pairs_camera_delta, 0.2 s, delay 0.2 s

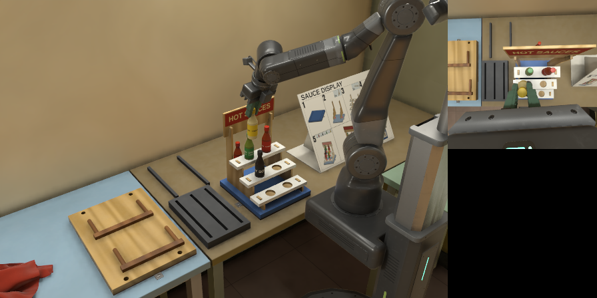R 92 -122 1464, -19 66 73, 78 -35 52, 17. Base. Camera 1844, -3 -85 -53

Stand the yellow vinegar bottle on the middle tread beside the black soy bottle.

position x=+86 y=+40 z=+32 rotation rx=+0.0 ry=+3.3 rz=+2.0 grip=-17 | base forward=+0 left=+0 turn_left=+0.0
